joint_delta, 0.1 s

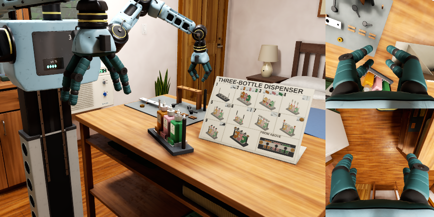R joints 114 21 -101 64 -69 98 133, 555 -125 383, 0 0 -100, 0 100 0, 112, tips 19 -66 131, 19 66 131, -19 66 131, -19 -66 131. L joints 38 135 -75 99 -66 59 -16, 157 679 239, -5 15 -99, 95 32 0, 28, tips 18 22 131, 19 -22 131, -19 -22 131, -19 22 131. Torso joints 798. Base. Camera 1116 -442 548, -70 64 -31, 67 74 1

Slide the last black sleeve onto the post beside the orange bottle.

R500500500499500500500500 L545425410319525492343500i500500500m500500500r500500500 B500500500
